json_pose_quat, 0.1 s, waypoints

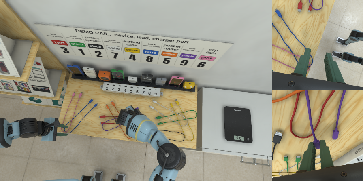R 571 -225 42, 26 -32 -91, 74 67 -2, 11. L 417 159 158, 6 -40 -91, -99 -14 0, 30. Base. Camera 388 -232 1123, 30 4 -95, 12 -99 0
{"right": {"position": [0.571, -0.225, 0.042], "rotation": [0.189, 0.397, 0.893, -0.096], "gripper": 0.011}, "left": {"position": [0.417, 0.159, 0.158], "rotation": [0.135, 0.739, -0.640, 0.159], "gripper": 0.030}, "base": [0.000, 0.000, 0.000]}

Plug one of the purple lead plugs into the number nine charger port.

{"right": {"position": [0.573, -0.224, 0.068], "rotation": [0.194, 0.135, 0.968, -0.081], "gripper": 0.000}, "left": {"rotation": [0.134, 0.739, -0.640, 0.161]}}
